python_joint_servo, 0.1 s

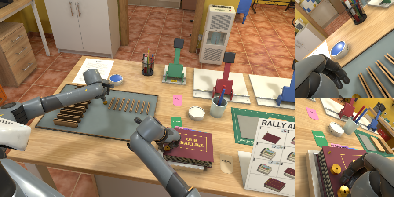R joints 47 44 -52 117 29 -104 88, 570 -120 94, -1 0 -100, 90 -43 -1, 30, tips 16 24 124, 26 70 125, 6 70 125, -13 40 62. L joints 50 54 -48 83 39 -72 62, 717 329 69, 0 2 -100, -91 -41 -1, 37, tips 17 -20 124, 26 -73 125, 6 -73 125, -13 -40 67. Torso joints 556. Base. Camera 12 -329 870, 66 37 -65, 50 -86 3
right.servo_j([0.821, 0.776, -0.899, 2.047, 0.505, -1.807, 1.541])
right.gripper.move(0.030)
right.move_thumb(0.016, 0.024, 0.124)
right.move_index(0.026, 0.070, 0.125)
right.move_middle(0.006, 0.070, 0.125)
right.move_ring(-0.013, 0.040, 0.062)
left.servo_j([0.876, 0.950, -0.838, 1.449, 0.675, -1.253, 1.083])
left.gripper.move(0.037)
left.move_thumb(0.017, -0.020, 0.124)
left.move_index(0.026, -0.073, 0.125)
left.move_middle(0.006, -0.073, 0.125)
left.move_ring(-0.013, -0.040, 0.067)
torso.move(0.556)
base.move(0.000, 0.000, 0.000)

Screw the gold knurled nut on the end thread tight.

right.servo_j([0.786, 0.855, -0.876, 2.097, 0.543, -1.648, 1.359])
right.move_thumb(0.016, 0.023, 0.124)
right.move_index(0.025, 0.070, 0.125)
right.move_ring(-0.013, 0.040, 0.066)
left.servo_j([0.876, 0.950, -0.838, 1.452, 0.674, -1.255, 1.085])
left.move_index(0.026, -0.072, 0.125)
left.move_middle(0.006, -0.074, 0.125)
